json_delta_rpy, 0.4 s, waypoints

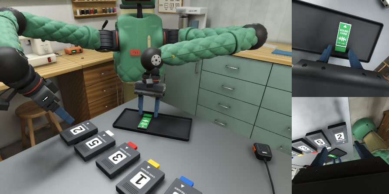R 859 -323 954, -28 38 -88, -81 -59 1, 86. L 759 -38 874, 22 -10 -97, -41 -91 0, 52. Camera 1407 -122 1282, -88 10 -46, 12 99 -1

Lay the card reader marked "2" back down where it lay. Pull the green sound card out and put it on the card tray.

{"right": {"position": {"x": -0.1, "y": 0.0, "z": 0.0}}, "left": {"position": {"x": -7.8, "y": 3.6, "z": 67.9}}}
